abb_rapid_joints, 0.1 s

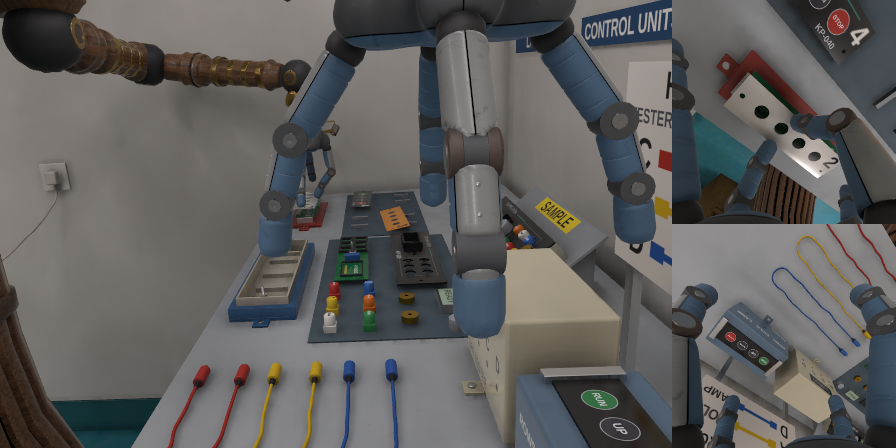R joints 58 95 -83 93 95 -96 -55, 712 -392 253, 0 0 -100, 0 100 0, 195, tips 0 -110 179, 109 0 179, 0 109 179, -109 0 179. L joints 97 85 -100 114 81 -83 -161, 471 605 57, 0 0 -100, 100 3 0, 31, tips 0 24 179, 138 0 165, 0 -27 179, -132 0 168. Torso joints 270. Base. Camera 675 -718 351, -10 96 -28, 99 8 -7
T_ROB_R: MoveAbsJ [58.1,94.9,-83.3,93.0,95.2,-96.3,-54.6], vmax, fine, tool0;
T_ROB_R: g_MoveTo 195.4;
T_ROB_R: Set_thumb [0.0,-109.6,178.9];
T_ROB_R: Set_index [109.4,0.0,179.0];
T_ROB_R: Set_middle [0.0,109.4,179.0];
T_ROB_R: Set_ring [-109.4,0.0,179.0];
T_ROB_L: MoveAbsJ [97.3,84.8,-99.9,113.7,81.0,-82.8,-161.0], vmax, fine, tool0;
T_ROB_L: g_MoveTo 31.4;
T_ROB_L: Set_thumb [0.0,24.4,179.0];
T_ROB_L: Set_index [137.8,0.0,164.7];
T_ROB_L: Set_middle [0.0,-26.6,179.1];
T_ROB_L: Set_ring [-132.2,0.0,168.3];
Set_torso [270.3];
Set_base [0.0,0.0,0.0];

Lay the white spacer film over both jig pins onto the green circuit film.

T_ROB_L: MoveAbsJ [97.1,84.6,-100.1,113.5,80.8,-82.7,-161.0], vmax, fine, tool0;
T_ROB_L: g_MoveTo 16.5;
T_ROB_L: Set_thumb [0.0,20.3,177.2];
T_ROB_L: Set_index [138.0,0.0,164.8];
T_ROB_L: Set_middle [0.0,-21.1,176.6];
T_ROB_L: Set_ring [-132.7,0.0,167.6];
Set_base [-0.2,0.1,0.0];
